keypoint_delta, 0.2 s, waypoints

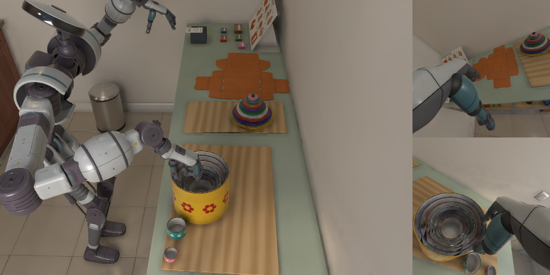R -97 1119 1054, 1 100 1, 99 -1 -14, 38, tips 21 18 154, 21 98 155, 9 55 93. L -270 1003 2047, 0 100 0, -95 0 -33, 119, tips 21 14 152, 30 -130 154, 6 -130 154. Base. Camera 1373, -1 66 75, 100 2 0

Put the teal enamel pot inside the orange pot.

R478503463495500505502500495t500500500i500500500m500500499 L501500500499500500499500500 B500500500
